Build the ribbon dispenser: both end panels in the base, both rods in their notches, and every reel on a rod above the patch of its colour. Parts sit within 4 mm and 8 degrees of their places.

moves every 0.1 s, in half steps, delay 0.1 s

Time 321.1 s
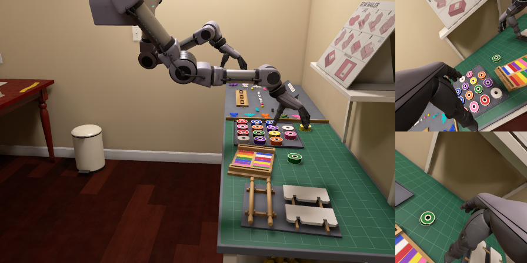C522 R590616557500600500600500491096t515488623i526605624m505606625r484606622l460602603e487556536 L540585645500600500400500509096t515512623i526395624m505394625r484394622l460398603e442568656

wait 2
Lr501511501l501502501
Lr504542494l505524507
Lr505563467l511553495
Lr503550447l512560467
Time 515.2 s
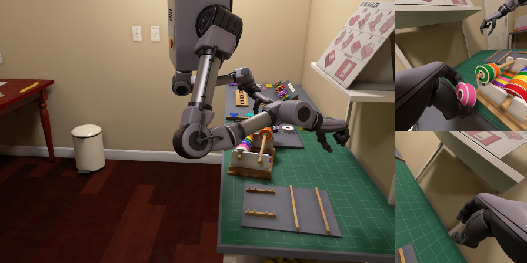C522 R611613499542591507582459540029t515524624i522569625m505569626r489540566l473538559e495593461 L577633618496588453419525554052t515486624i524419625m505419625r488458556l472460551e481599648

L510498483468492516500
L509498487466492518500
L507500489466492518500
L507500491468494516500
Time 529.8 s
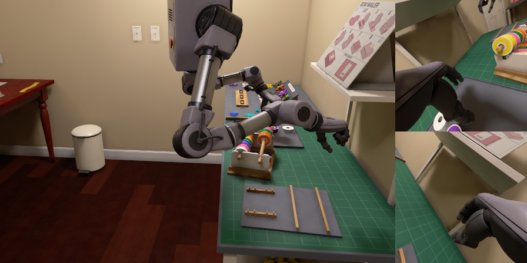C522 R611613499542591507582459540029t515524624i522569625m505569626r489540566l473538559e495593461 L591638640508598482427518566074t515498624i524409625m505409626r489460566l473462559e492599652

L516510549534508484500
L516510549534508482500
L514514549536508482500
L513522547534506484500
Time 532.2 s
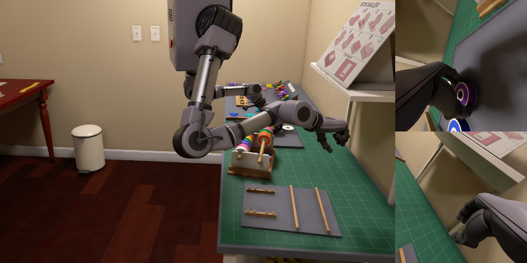C522 R611613499542591507582459540029t515524624i522569625m505569626r489540566l473538559e495593461 L598660660530592525436500577052t515487624i524419625m505419625r489460562l473462556e495603643

L494422483492498503500r500500497l500500498
L485418461483496508500
L479438440475494513500r500499497l500499498
L475458424468492516500
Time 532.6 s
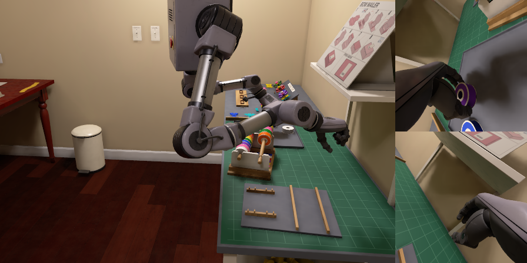C522 R611613499542591507582459540029t515524624i522569625m505569626r489540566l473538559e495593461 L596647656527594520435502576052t515487624i524420625m505420625r489460559l473462554e491601647

L475474420464492516500
L475478424464494516500r500499499l500499499
L476478432466494516500
L479478436466492518500
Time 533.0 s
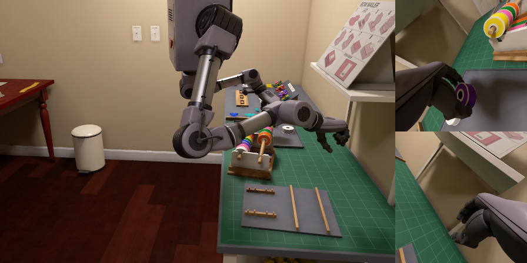C522 R611613499542591507582459540029t515524624i522569625m505569626r489540566l473538559e495593461 L591640640516599499431512571052t515487624i524420625m505420625r488459556l473461552e489602644

L481482440464492518500r500499499l500499499
L482486448464492516500
L483486454464492516500
L485488459466492518500
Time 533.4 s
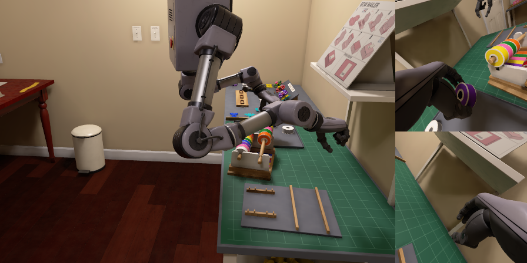C522 R611613499542591507582459540029t515524624i522569625m505569626r489540566l473538559e495593461 L586636626505597475425520563052t515487624i524420625m505420625r488457555l472460551e488602642

L490490463466494518500
L490492469464494516500
L491494477466492516500
L492496483466492516500
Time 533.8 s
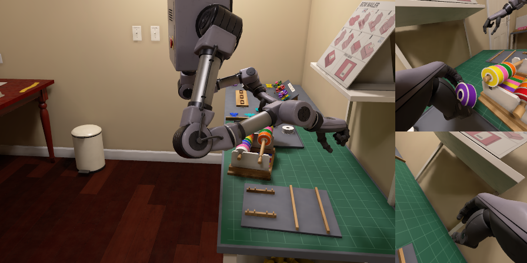C522 R611613499542591507582459540029t515524624i522569625m505569626r489540566l473538559e495593461 L583634618496589455420524555052t515487624i524420625m505420625r488457555l472460551e487602644

L494498485466492516500
L497498488466492516500
L497500490466492516500
L497500490468492516500
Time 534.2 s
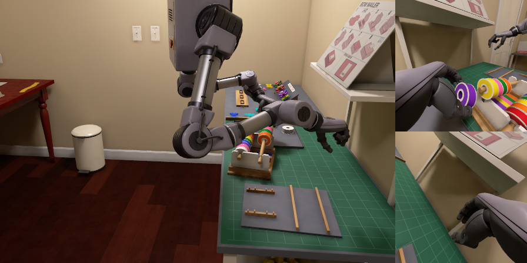C522 R611613499542591507582459540029t515524624i522569625m505569626r489540566l473538559e495593461 L581632613489573432413526542052t515487624i524420625m505420625r488457555l472460551e486600647

L497500490473494513500
L497500492481496508500
L500500496489498505500
L500500500
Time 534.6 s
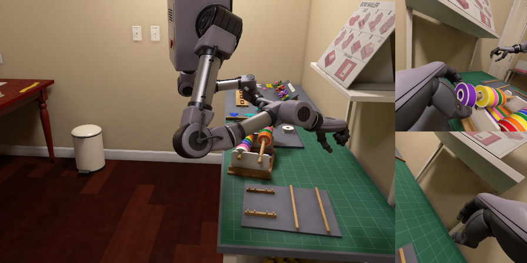C522 R611613499542591507582459540029t515524624i522569625m505569626r489540566l473538559e495593461 L581632611486557419409525533052t515487624i524420625m505420625r488457555l472460551e487600648

hold
hold
L494504483
L488508465500502498500
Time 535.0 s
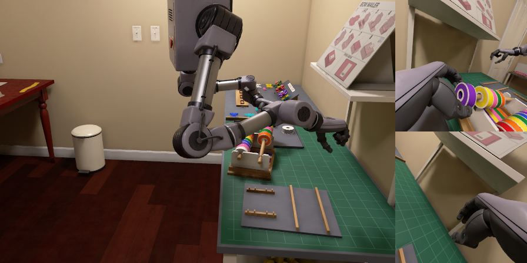C522 R611613499542591507582459540029t515524624i522569625m505569626r489540566l473538559e495593461 L581632611486555418409525533052t515487624i524420625m505420625r488457555l472460551e487600648

L485508461
L488506469
L491506475
L493504473502500500500
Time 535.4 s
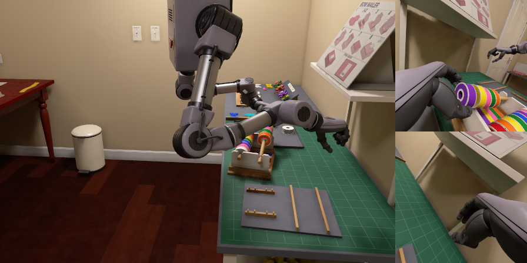C522 R611613499542591507582459540029t515524624i522569625m505569626r489540566l473538559e495593461 L578633604486555418409526533052t515487624i524420625m505420625r488457555l472460551e485602642

L493496475504500500500
L493490477506500499500
L494494479
L495500476
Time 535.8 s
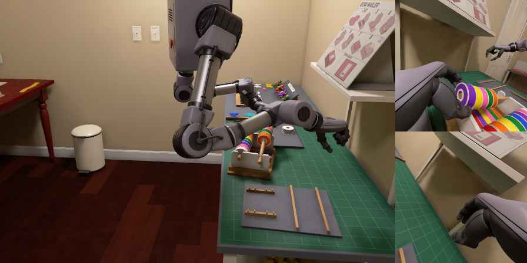C522 R611613499542591507582459540029t515524624i522569625m505569626r489540566l473538559e495593461 L577632599486558420409525534052t514487624i523420625m505420625r488457555l472460551e483603636

L496508480498500500500
L496512486496500500500
L497510494
hold
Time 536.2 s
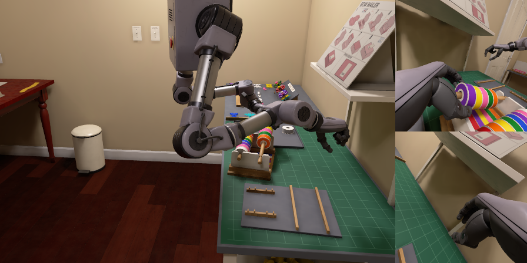C522 R611613499542591507582459540029t515524624i522569625m505569626r489540566l473538559e495593461 L576634595486557419409525534052t514487624i523420625m505420625r488457555l472460551e482604632

hold
L500500500t501489499i500506500m500506499
L500502500t500496500i500502500m500502500
Lt500501500i500499500m500499500
hold
Lt500501500i500499500m500499500
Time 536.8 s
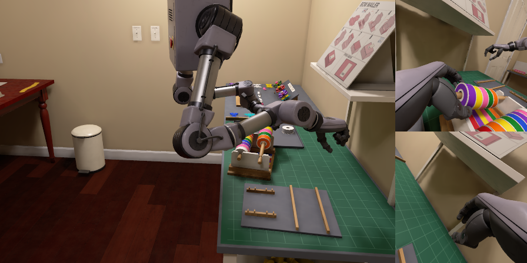C522 R611613499542591507582459540029t515524624i522569625m505569626r489540566l473538559e495593461 L576634595486556419409525534054t514488624i524419626m505419626r488457555l472460551e482604631

L500500504i500499500m500499500
L507494527t500503500i500497500m500497500
L514490555502502500500t500506500i501494500m500494500r500501503l500501502
L508492570511504495500t501508500i501492500m500492500r500501505l501502505
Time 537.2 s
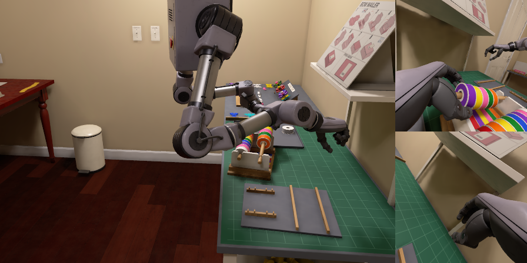C522 R611613499542591507582459540029t515524624i522569625m505569626r489540566l473538559e495593461 L576634597486556419409526534058t514490624i524417626m505417626r488457555l472460551e482604633

L497496565523506487500r500501506l501502506
L484502550530508482500r500501506l500501505
L478506539534510482500r500501505l500500504
L478506535534510482500r500501504
